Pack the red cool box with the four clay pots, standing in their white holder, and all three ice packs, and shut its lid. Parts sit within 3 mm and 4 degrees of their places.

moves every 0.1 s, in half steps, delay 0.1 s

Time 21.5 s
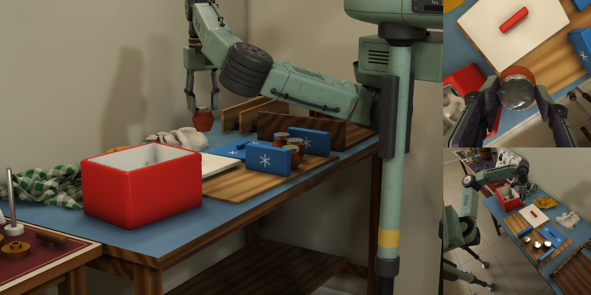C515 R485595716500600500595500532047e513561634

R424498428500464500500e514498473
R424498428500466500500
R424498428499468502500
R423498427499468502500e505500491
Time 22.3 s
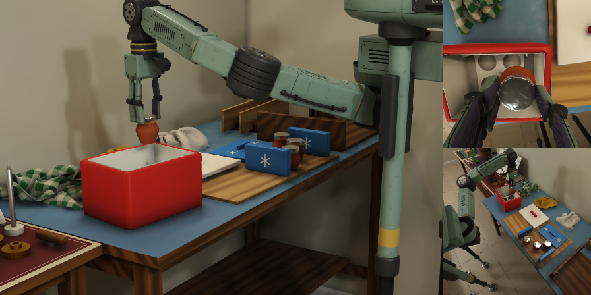C515 R452594685501600500569499572047e516561628

R440498445499484502500e491498518
R458498463499490502500e492498516
R478498482
R492498494
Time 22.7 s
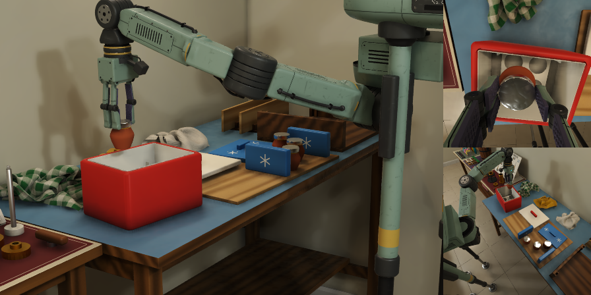C515 R440594673500600500559499580047e515561631

hold
hold
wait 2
R499498502
hold
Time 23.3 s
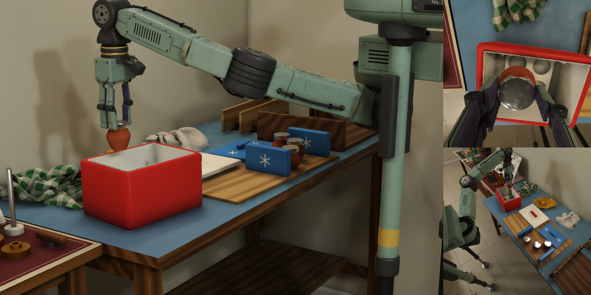C515 R439594672500600500560500580047e514561631

hold
hold
R502508501
R502520501
R502538501
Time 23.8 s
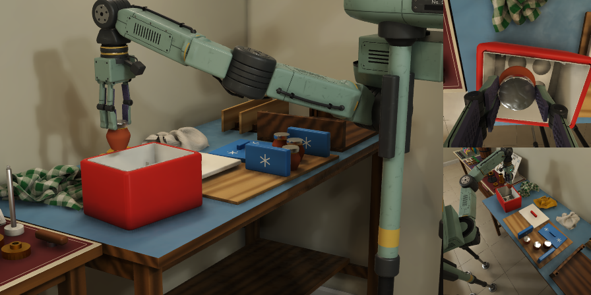C515 R439595672500600500560500580047e514562631

R502550501
R500562500e500530482
R501568498e504528479
R500572500
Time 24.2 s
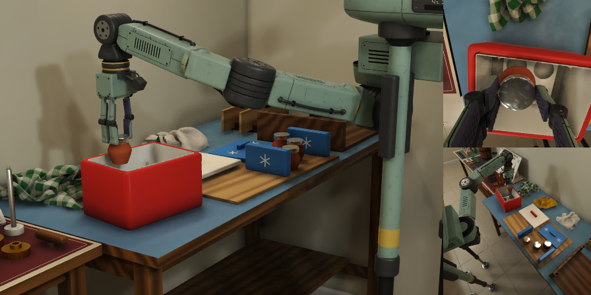C515 R439605672500600500560500580047e514567628

R500570500
R500568500
R500560500
R500546500e502520492
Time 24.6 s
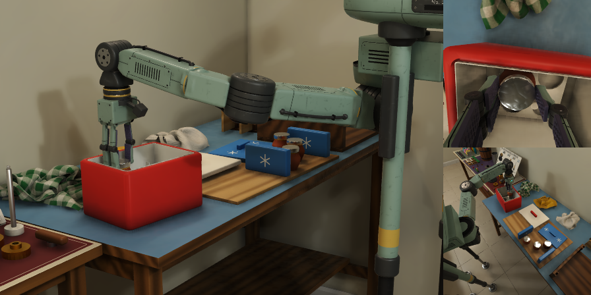C515 R439622672500600500560500580047e514577624

R500530500
R501520498
R500514500
R500508500
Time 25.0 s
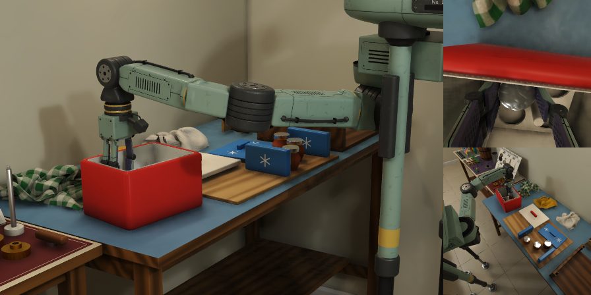C515 R439628672500600500560500580047e514578623

hold
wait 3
R501500498
hold
hold
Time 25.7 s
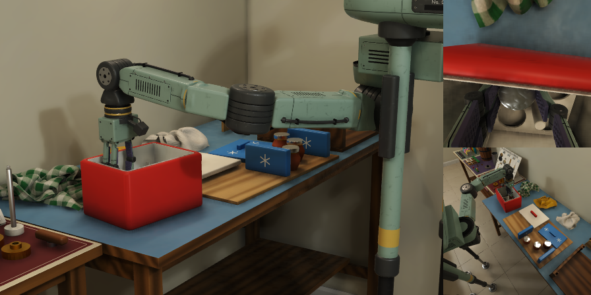C515 R439629672500600500560500580047e514579623

hold
R500502500500498500510
R500502500500498500508
hold
hold
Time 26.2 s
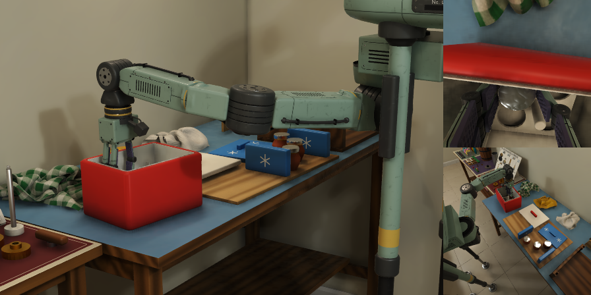C515 R439629672500600500559500581055e515579623

R500492500
R500478500
R500454500
R500428500e502460510
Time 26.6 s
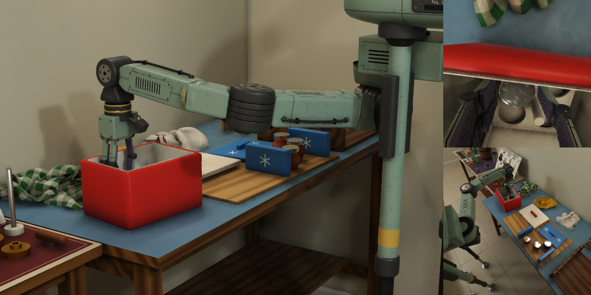C515 R439626672500600500559500581055e515578623

R508412506500504500500e503448513
R525414517500506500500
R546434533498510499500
R568466548498514499500
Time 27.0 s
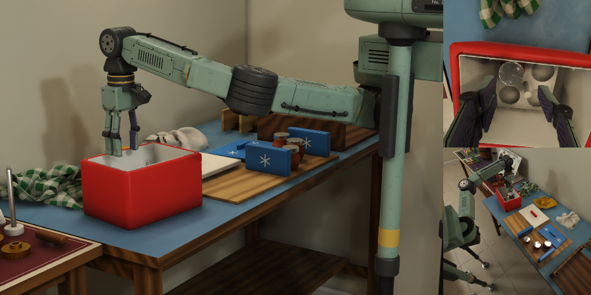C515 R443609674499600500561500579055e515570625

R585490559500518500503e515492479
R588500561500522500500e515496479
R588500561501526498500e511492488
R587500562501528498500e512474495
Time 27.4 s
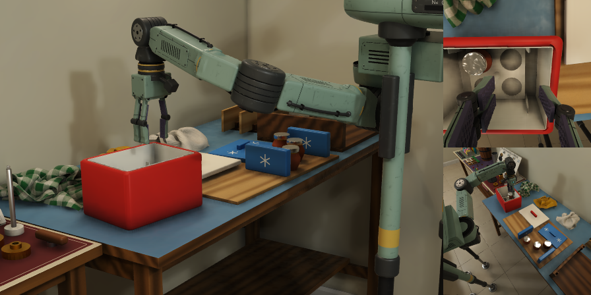C515 R462606688499600500574501567058e519567620

R588500561501528498500e513468497
R588502561501530498500e503484504
R586502560501532498500e495496509
R587506562501534498500e490500515
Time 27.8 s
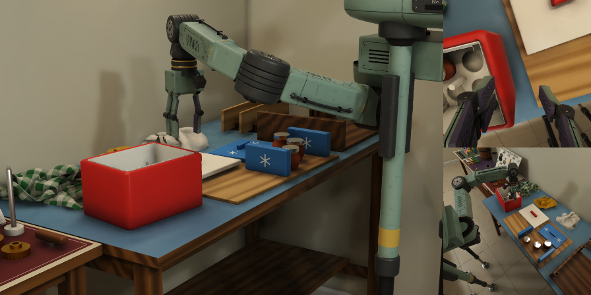C515 R479606699499600500585502552058e520562620

R587506562501534498503e486500522
R587508562501534498500e482504527
R590512561499534497500e479502532
R590516561499534497500e478500538
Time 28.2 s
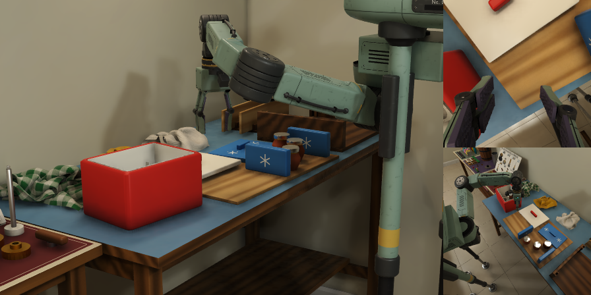C515 R500608714499600499596501527061e517562626

R585518561501534498500e477500545
R584520560501532498500e475502550
R585522559501530498500e475502554
R586524560501530498500e475502563
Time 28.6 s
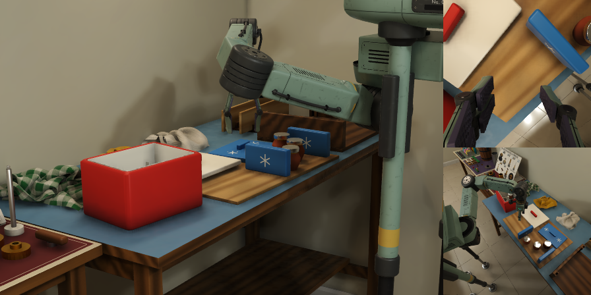C515 R516611725499600499600501506061e513562634

R586524560501528498503e477500571
R585524559501524498500e479500577
R585524559501522498500e482498583
R581524557501520498500e486496585
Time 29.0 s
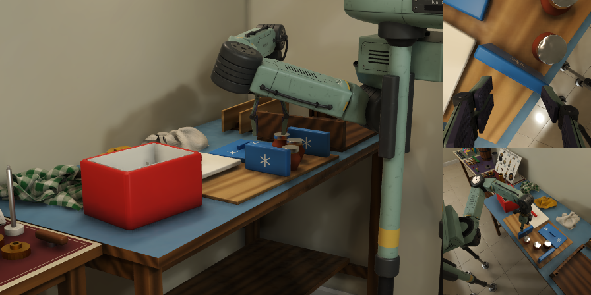C515 R534617737500600500599500486064e508561649

R566520547501516498500
R546514533
R525506517500504500500
hold
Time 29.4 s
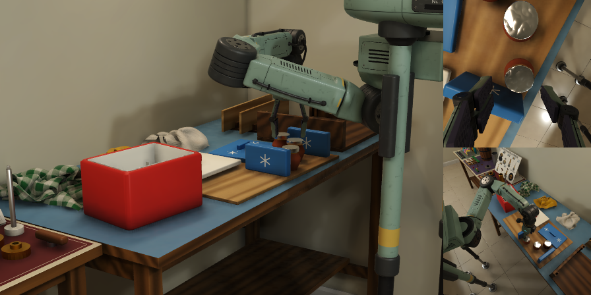C515 R547620746500600499597500477064e506561666

R502500501
hold
hold
R498510499
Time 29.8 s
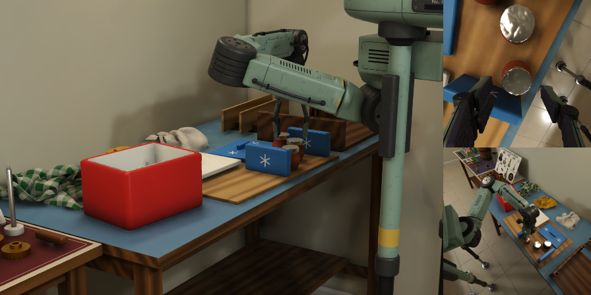C515 R547621746500600499597500476064e506561666

R500522500
R500534500
R500540500
R500536500e496510498
